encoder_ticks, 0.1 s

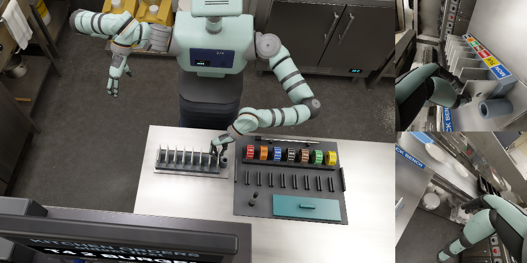R joints 131 95 -75 118 -131 131 -157, 396 -300 363, 0 0 -100, 92 -39 0, 81, tips 13 -10 103, 18 89 104, 3 90 105. L joints 66 50 -47 114 82 -68 0, 516 50 93, 49 -1 -87, -11 99 -7, 0, tips 13 -31 104, 20 -42 105, 5 -44 104. Torso joints 231. Base. Camera 1071 10 1249, -50 -4 -87, -8 100 0
3543,3128,1197,3387,560,3536,264,81,13,-10,103,18,89,104,3,90,105,2801,2622,1511,3348,2982,1269,2044,0,13,-31,104,20,-42,105,5,-44,104,231,0,0,2048

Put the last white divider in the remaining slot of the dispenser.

3543,3128,1197,3387,560,3536,264,81,13,-10,103,18,89,104,3,90,105,2797,2620,1509,3348,2977,1272,2043,0,13,-33,104,20,-42,105,5,-44,104,231,0,0,2048
